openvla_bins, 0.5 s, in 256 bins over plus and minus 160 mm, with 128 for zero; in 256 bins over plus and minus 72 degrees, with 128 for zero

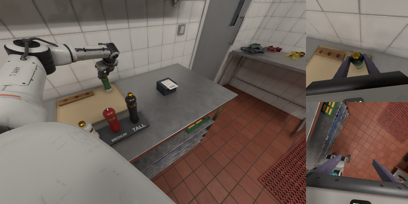R 475 148 106, 0 73 68, 81 40 -43, 128. L -355 -191 740, -55 28 79, 57 -56 60, 52. Base. Head 36 43. Camera 504, 0 -73 -68

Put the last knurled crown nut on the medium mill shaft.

128 128 128 128 128 128 255 109 145 112 128 128 128 84 128 128 128 128 128
